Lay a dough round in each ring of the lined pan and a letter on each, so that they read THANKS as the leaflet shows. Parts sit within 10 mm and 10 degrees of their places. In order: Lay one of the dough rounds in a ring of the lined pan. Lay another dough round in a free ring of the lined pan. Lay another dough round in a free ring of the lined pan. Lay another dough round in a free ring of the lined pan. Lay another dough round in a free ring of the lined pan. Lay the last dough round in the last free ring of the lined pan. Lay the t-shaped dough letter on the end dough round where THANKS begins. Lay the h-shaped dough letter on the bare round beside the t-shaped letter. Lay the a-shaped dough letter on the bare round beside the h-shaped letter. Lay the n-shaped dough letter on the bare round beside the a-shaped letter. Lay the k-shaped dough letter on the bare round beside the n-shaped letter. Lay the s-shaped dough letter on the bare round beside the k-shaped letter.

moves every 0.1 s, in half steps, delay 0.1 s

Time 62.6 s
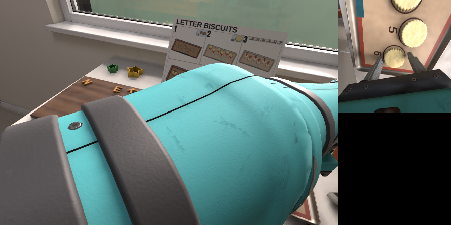C540 R582606316499600500498500600069

R438416549500504500460
R414428571500506500468
R397450584500506500500
R387468594500508500500
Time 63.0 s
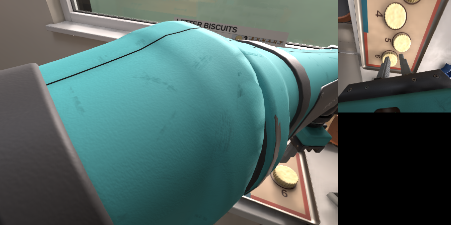C540 R572592324500600500500500600025

R384484597500508500500
R382492596502508501500
R382496598502508501500
R382498598502508501500
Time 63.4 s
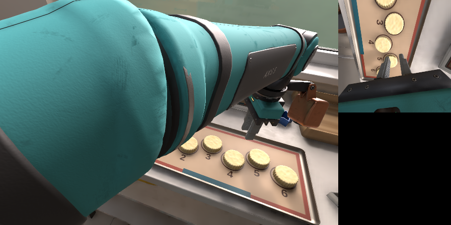C540 R555590339500600499504500600025

R382498598
R382498598502508501500
R382498598502508501500
R379498599502508501500
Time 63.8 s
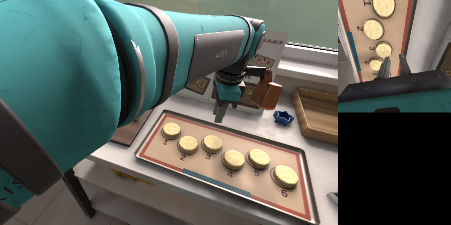C540 R537589355500600500508500600025

R381498600501508503500
R382498598499508502500
R382498598499508502500
R382500598
